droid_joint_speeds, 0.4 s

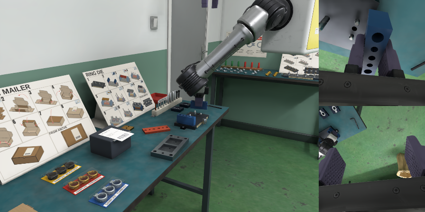R joints 123 24 -108 69 119 -98 42, 597 -170 1393, 0 0 -100, 0 -100 0, 94. L joints 31 39 -64 112 44 -91 94, 382 171 869, 0 0 -100, 52 -85 0, 24. Torso joints 462. Base. Camera -418 1217 1271, 69 -65 -31, -68 -73 0

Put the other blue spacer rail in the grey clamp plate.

[0.00, 0.00, 0.00, 0.00, 0.00, 0.00, 0.00, 0.00, -0.02, 0.19, -0.07, 0.09, 0.03, 0.16, -0.48, 1.00, 0.000, 0.000, 0.000, 0.000]
